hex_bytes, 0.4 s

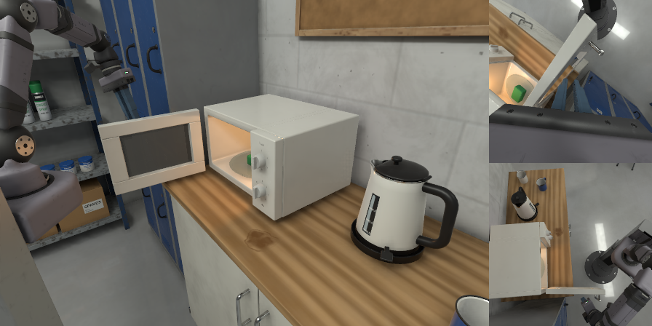R -403 282 996, 28 95 -12, -83 30 46, 16. Camera 1437, -2 42 91, 100 4 0

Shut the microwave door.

82781682480682B7FBE0E
